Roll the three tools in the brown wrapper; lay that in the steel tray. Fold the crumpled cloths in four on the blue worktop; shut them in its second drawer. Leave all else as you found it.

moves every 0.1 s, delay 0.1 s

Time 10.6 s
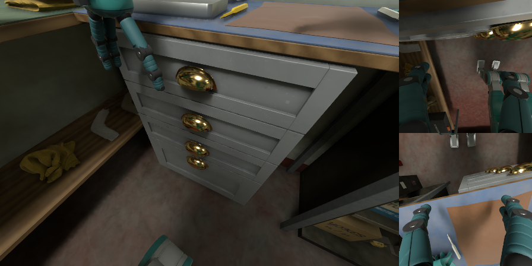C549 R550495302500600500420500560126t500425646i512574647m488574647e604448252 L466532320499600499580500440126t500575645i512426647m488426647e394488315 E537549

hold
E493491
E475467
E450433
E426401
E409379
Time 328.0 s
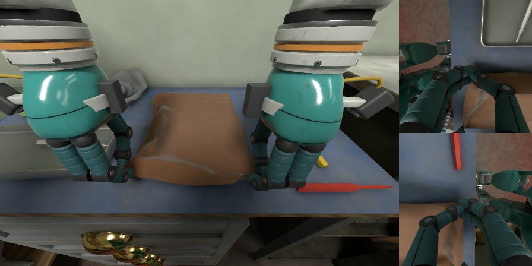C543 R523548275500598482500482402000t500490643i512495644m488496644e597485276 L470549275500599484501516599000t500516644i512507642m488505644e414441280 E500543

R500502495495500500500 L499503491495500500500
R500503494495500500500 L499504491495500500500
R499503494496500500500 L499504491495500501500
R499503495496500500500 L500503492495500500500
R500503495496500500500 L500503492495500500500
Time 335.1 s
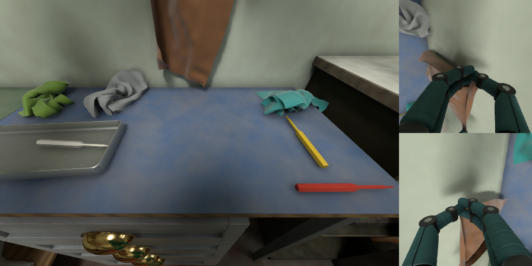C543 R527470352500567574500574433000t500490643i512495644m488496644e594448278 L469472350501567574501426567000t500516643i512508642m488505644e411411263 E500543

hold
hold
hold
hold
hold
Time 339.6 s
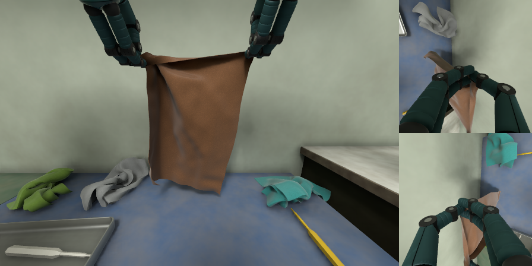C514 R528475320500575567500567425000t500490643i512495644m488496644e600448270 L470482319500575566501434575000t500516643i512508642m488505644e406413250 E500514

R500499477497500500500 L500504477497500500500
R500499477496501500500 L501504477497500500500
R500499477496501500500 L501503477496500500500
R500499477496500500500 L500502477496500500500e498494492
R501500477496500500500e503488494 L500502476495500500500e499494491
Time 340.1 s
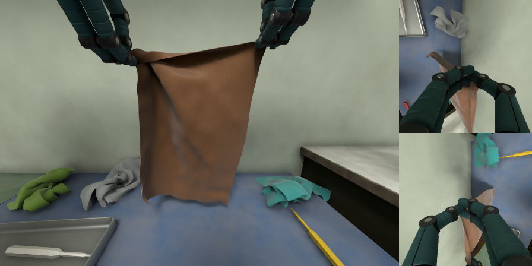C514 R528475306500579562500562421000t500490643i512495644m488496644e600445269 L470483305500579562500438579000t500516643i512508642m488505644e404411245 E500514

R501501477495500500500e503483491 L500502476495500500500
R500501476494500500500e502487493 L500502477495500500500
R500501477494500500500 L500502477494500500500
R500502477494500500500 L500503477494500500500
R500501477495500500500 L500503477495500500500
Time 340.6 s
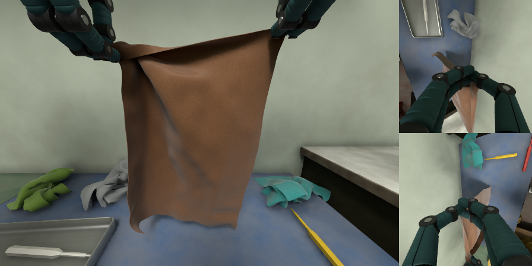C514 R528476294500584554500554416000t500490643i512495644m488496644e601440266 L470485292500584554501446584000t500516643i512508642m488505644e402409242 E500514

R500501477495500500500 L500502477495500500500
R500501477494500500500 L500501477494500500500
R500501477494500500500 L500502477494500500500
R501501478495500500500 L499502478495500501500
R501501483496500500500 L499502483496500501500
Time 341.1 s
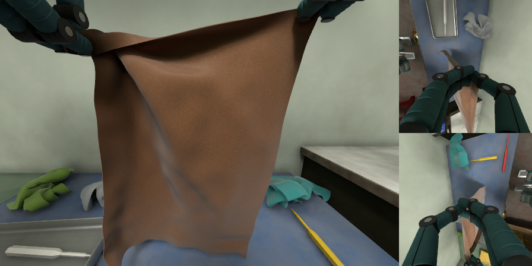C514 R528476281500589546500546411000t500490643i512495644m488496644e601437265 L470486279500589546501454589000t500516643i512508642m488505644e401408239 E500514

R500500488497500500500 L500501488497500500500e500497495
R500500494 L500501494
hold
hold
hold
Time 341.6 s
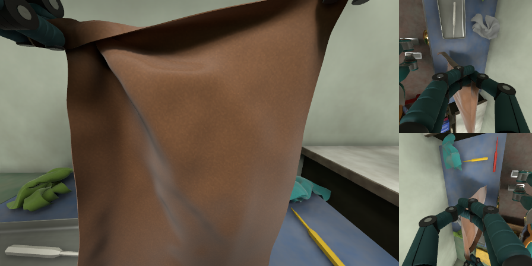C514 R528476276500590543501543410000t500490643i512495644m488496644e600436265 L470486274500590543501457590000t500516643i512508642m488505644e401407238 E500514

hold
hold
hold
hold
hold
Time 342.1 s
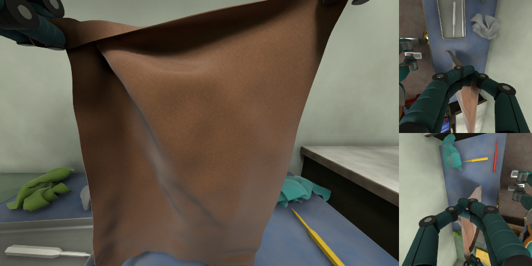C514 R528476276500590543501543410000t500490643i512495644m488496644e600437265 L470486274500590543501457590000t500516643i512508642m488505644e401407238 E500514

hold
hold
hold
hold
hold
